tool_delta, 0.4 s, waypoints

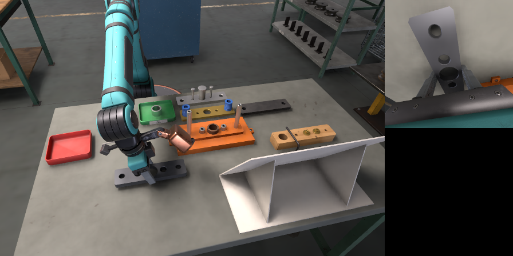R -123 640 474, 25 97 6, -21 0 98, 58. Camera 668, 1 69 73, 100 -1 0

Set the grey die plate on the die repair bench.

R504500508500500500490
